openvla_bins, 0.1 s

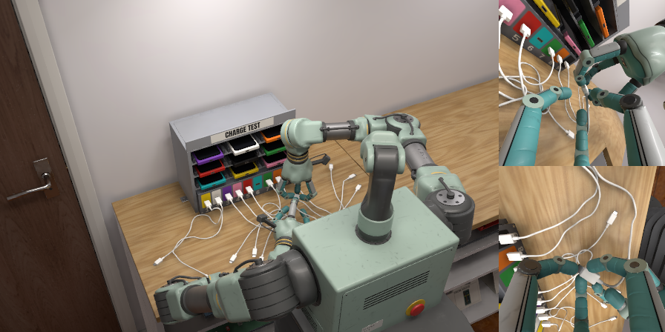R 140 91 1650, 4 76 65, -18 65 -74, 14, tips 0 -15 131, 16 8 132, -12 6 132. L 131 121 1610, 21 -59 78, 3 -79 -61, 35, tips 0 24 147, 23 -13 147, -23 -14 146. Base. Camera 1253, -3 -75 -66

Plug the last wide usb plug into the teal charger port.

128 128 128 128 128 128 1 128 128 128 128 128 128 128 128 128 129 126 131 128 128 128 47 128 127 128 127 128 128 129 128 128 128 128 128
